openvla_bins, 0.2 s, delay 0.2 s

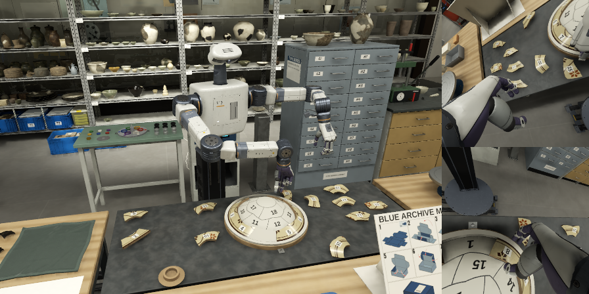R 272 203 1452, -18 98 1, 40 7 91, 53, tips 16 12 124, 24 81 125, 6 81 125, -10 40 65, -22 40 58. L 505 6 1557, -13 74 66, -42 -64 64, 54, tips 15 -12 124, 24 -81 125, 6 -81 126, -10 -40 66, -21 -39 59. Base. Camera 849, -2 -92 -40

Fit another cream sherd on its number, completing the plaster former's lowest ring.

89 124 109 134 150 134 143 128 128 128 128 128 128 128 128 128 128 128 128 128 127 129 128 128 128 128 128 128 143 128 128 128 128 128 128 128 128 128 128 128 128 128 128 128 128 128 128
